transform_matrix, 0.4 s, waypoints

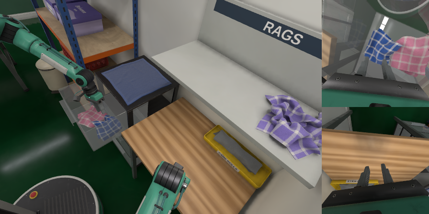R 664 -199 915, 36 21 -91, -51 86 0, 32. L 470 307 815, 15 -33 -93, -46 81 -36, 37. Base. Camera 464 -350 1575, 34 56 -76, 90 -42 9
right matrix: -0.776 -0.515 0.364 0.664 -0.469 0.857 0.213 -0.199 -0.421 -0.005 -0.907 0.915; gripper: 0.032
left matrix: -0.876 -0.458 0.149 0.470 -0.481 0.814 -0.325 0.307 0.028 -0.357 -0.934 0.815; gripper: 0.037
base: 0.000 0.000 0.000

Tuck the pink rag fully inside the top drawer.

right matrix: -0.777 -0.515 0.363 0.664 -0.468 0.857 0.215 -0.200 -0.422 -0.003 -0.907 0.915
left matrix: -0.600 -0.771 0.215 0.467 -0.799 0.563 -0.213 0.348 0.043 -0.299 -0.953 0.823; gripper: 0.040
